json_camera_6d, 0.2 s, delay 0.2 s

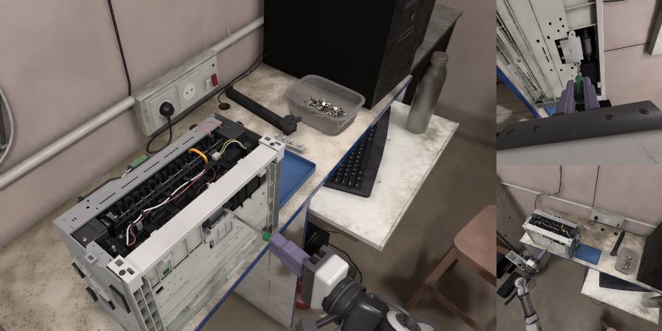R 49 131 687, -69 -50 53, -4 -70 -72, 15. Camera 1521, -1 -71 -70
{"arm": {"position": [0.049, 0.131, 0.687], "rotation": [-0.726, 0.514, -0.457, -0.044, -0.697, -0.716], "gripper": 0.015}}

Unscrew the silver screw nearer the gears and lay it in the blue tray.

{"arm": {"position": [0.046, 0.131, 0.688], "rotation": [-0.727, 0.484, -0.488, -0.012, -0.719, -0.695], "gripper": 0.000}}
